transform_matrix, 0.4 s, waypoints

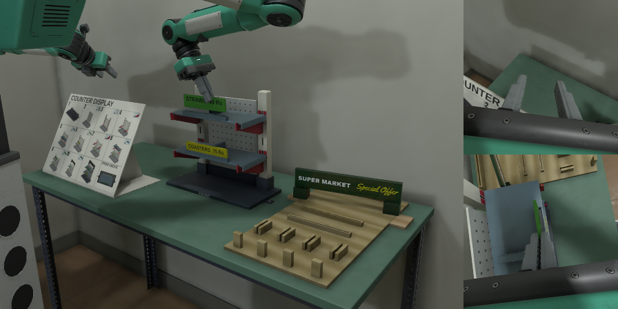R 351 -379 289, -16 -48 -87, -92 38 -4, 2. L 495 37 335, 86 1 -51, 0 -100 -1, 42. Base. Camera -771 -791 478, 91 28 -29, 29 -96 -2
right matrix: -0.346 -0.925 -0.157 0.351 -0.795 0.378 -0.475 -0.379 0.499 -0.039 -0.866 0.289; gripper: 0.002
left matrix: 0.506 0.003 0.862 0.495 -0.007 -1.000 0.008 0.037 0.862 -0.010 -0.506 0.335; gripper: 0.042
base: 0.000 0.000 0.000

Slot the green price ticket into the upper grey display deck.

right matrix: -0.341 -0.927 -0.156 0.350 -0.795 0.373 -0.478 -0.380 0.502 -0.039 -0.864 0.287; gripper: 0.000
left matrix: 0.506 0.003 0.863 0.494 -0.007 -1.000 0.008 0.037 0.862 -0.010 -0.506 0.335
